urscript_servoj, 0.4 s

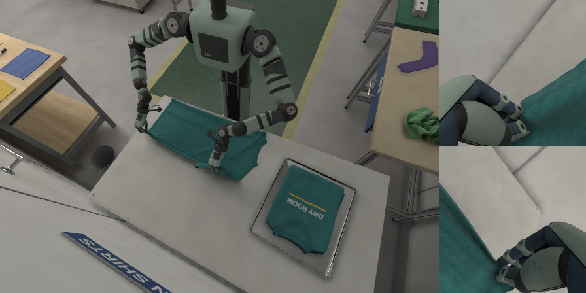R joints 27 67 120 105 11 37 -95, 491 -316 861, 16 0 -99, 99 0 16, 0, tips 12 32 105, 18 45 106, 2 43 106, -10 39 102. L joints 41 44 124 104 37 58 -82, 545 174 917, 15 0 -99, -99 0 -15, 0, tips 12 -31 105, 18 -42 105, 4 -42 105, -11 -38 102. Torso joints 840. Base. Camera 836 429 1859, -38 -26 -89, -44 90 -8
servoj([0.4729, 1.1611, 2.0960, 1.8266, 0.1909, 0.6378, -1.6587]) # right
rq_move(255) # right
set_thumb([0.012, 0.032, 0.105]) # right
set_index([0.018, 0.045, 0.106]) # right
set_middle([0.002, 0.043, 0.106]) # right
set_ring([-0.010, 0.039, 0.102]) # right
servoj([0.7213, 0.7633, 2.1612, 1.8160, 0.6464, 1.0108, -1.4373]) # left
rq_move(255) # left
set_thumb([0.012, -0.031, 0.105]) # left
set_index([0.018, -0.042, 0.105]) # left
set_middle([0.004, -0.042, 0.105]) # left
set_ring([-0.011, -0.038, 0.102]) # left
set_torso([0.840])
set_base([0.000, 0.000, 0.0000])

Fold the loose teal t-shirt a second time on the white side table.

servoj([0.4743, 1.1621, 2.0973, 1.8277, 0.1951, 0.6379, -1.6563]) # right
set_thumb([0.018, 0.071, 0.082]) # right
set_index([0.015, 0.020, 0.093]) # right
set_middle([0.005, 0.030, 0.098]) # right
servoj([0.7797, 0.7801, 2.0874, 1.8156, 0.6550, 0.9952, -1.3768]) # left
set_thumb([0.018, -0.069, 0.081]) # left
set_index([0.015, -0.019, 0.092]) # left
set_middle([0.004, -0.031, 0.099]) # left
set_torso([0.839])
